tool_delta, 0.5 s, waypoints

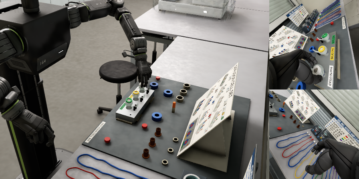R -274 576 598, 0 100 0, 99 0 -16, 42, tips 13 12 105, 20 66 105, 5 67 105, -8 33 55, -18 33 50. L 54 705 1165, 0 100 0, -35 0 94, 36, tips 13 -14 105, 21 -62 106, 6 -64 105, -9 -36 48, -19 -35 44. Base. Camera 1602, 1 54 84, 100 -3 0

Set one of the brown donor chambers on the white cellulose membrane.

R500500500500500500501t500501500i500500500m500500500r500500499l500500500 L500499500500500500510t500504500i500493500m500496500r500502506l500501504 B500500500
